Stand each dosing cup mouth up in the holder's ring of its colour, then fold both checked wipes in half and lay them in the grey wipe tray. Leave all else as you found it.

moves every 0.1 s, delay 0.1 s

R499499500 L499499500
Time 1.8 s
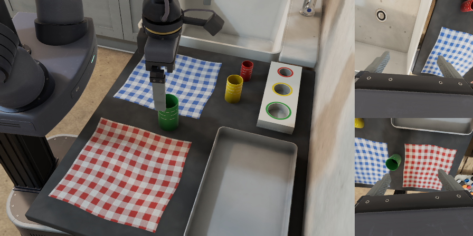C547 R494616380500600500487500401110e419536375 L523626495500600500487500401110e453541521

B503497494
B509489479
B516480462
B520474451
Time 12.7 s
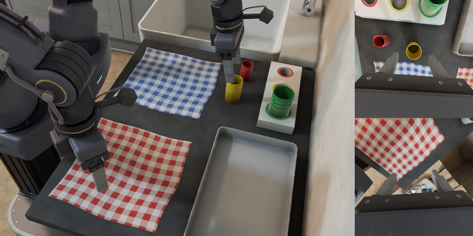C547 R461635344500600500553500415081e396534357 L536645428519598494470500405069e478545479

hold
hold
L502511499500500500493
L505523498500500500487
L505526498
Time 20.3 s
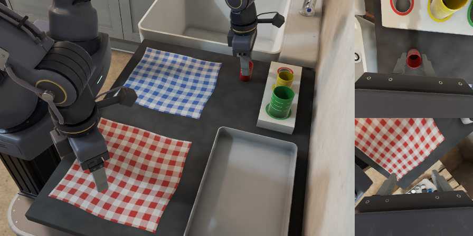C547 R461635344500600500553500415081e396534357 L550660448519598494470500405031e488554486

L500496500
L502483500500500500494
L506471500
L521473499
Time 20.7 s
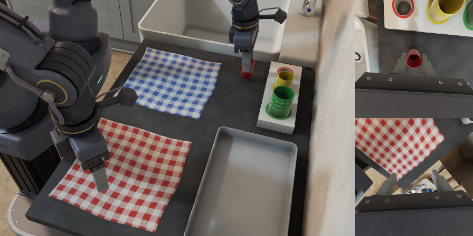C547 R461635344500600500553500415081e396534357 L551655448519598494470500405031e487553487

L538483498
L547492498
L547496499
L538500499
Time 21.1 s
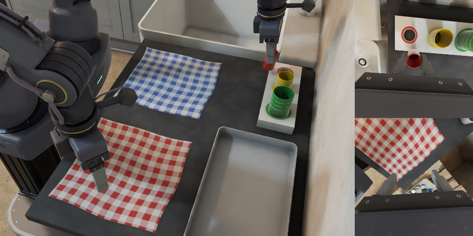C547 R461636344500600500553500415081e396534357 L568649448518598494470500405031e492558485

L528504499
L515503500
hold
hold
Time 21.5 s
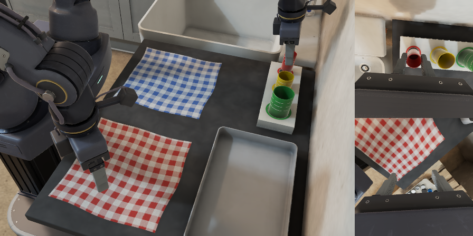C547 R461635344500600500553500415081e396534357 L579650448518598494470500405031e499569481

L499499500
hold
L499500500
L498503501
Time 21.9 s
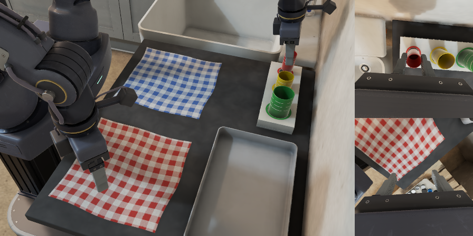C547 R461635344500600500553500415081e396534357 L579650448519598494470500405031e499569481

L497507501
L498508501
L500507500
L500507500
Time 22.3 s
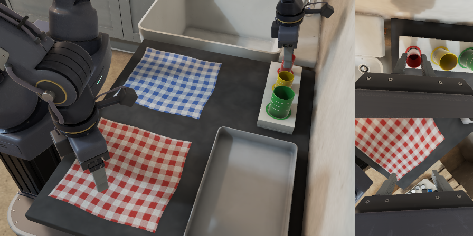C547 R461635344500600500553500415081e396534357 L578653448519598494470500405031e499569481

L499508501
L498510501
L499511500
L499508500
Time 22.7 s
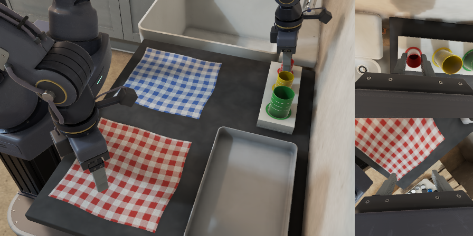C547 R461635344500600500553500415081e396534357 L578657448519598494470500405031e500571481

hold
L499500501
hold
L499500501500500500515
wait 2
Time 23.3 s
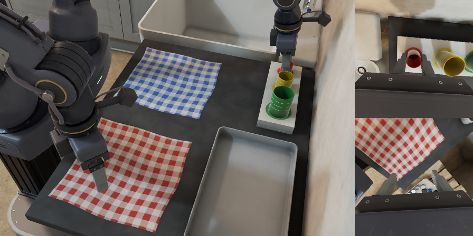C547 R461635344500600500553500415081e396534357 L578659448519598494470500405031e501572481

hold
hold
hold
L499496500
L496481501
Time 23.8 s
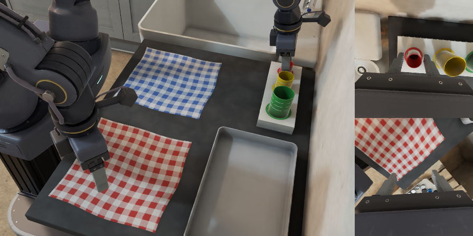C547 R461635344500600500553500415081e396534357 L578659448519598494470500405046e501572481

L492466501500501500500e491484508
L483466497501508500500
L475477491502514501503
L467488483502517501500
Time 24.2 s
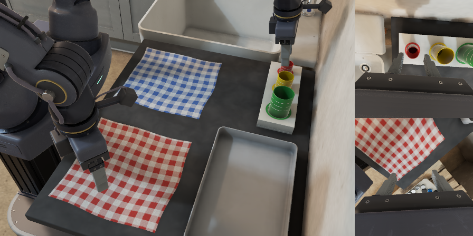C547 R461635345500600500553500415081e396534357 L575648447519598494465501406046e497565484

L462497480502518501500
L458500478502518501500
L458501478502518502504
L459502479502518502500
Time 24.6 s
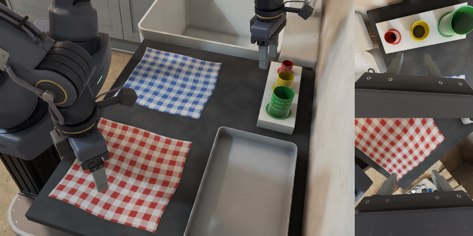C547 R461635344500600500553500415081e396534357 L559646438515599492441503419049e491557485

R499501500500498500495 L459503479502518501500
R499507500500492500500 L459504479503518501500
R499514501500486499491 L458505478503518501500
R500518501500483499500 L458505478502518502500
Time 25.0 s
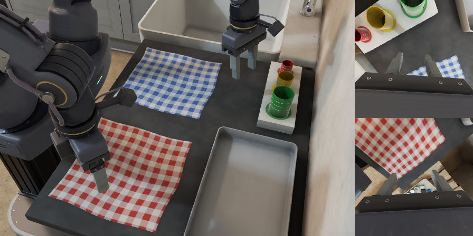C547 R461637344499600500557501418076e397534356 L541647429512599493422504438050e486552483

R499518501499482500495 L460504480502517502503
R499518501499482500500 L459504479502518502500
R499517500500482500495 L459504479502518501504
R499517500500482500500 L458505479502518501500
